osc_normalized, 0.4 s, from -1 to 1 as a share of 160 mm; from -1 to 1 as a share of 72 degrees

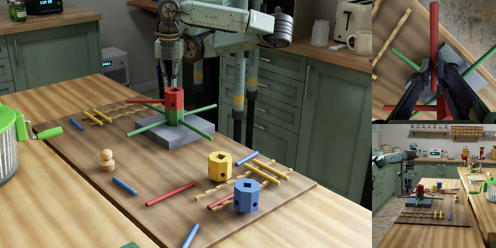R 524 22 129, 0 -1 -100, -23 97 -1, 11. Base. Camera 1746 595 621, -83 -35 -43, -39 92 -1

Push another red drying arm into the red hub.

[0.022, 0.141, 0.001, 0.001, 0.000, 0.030, 0.90, 0.000, 0.000, 0.000]
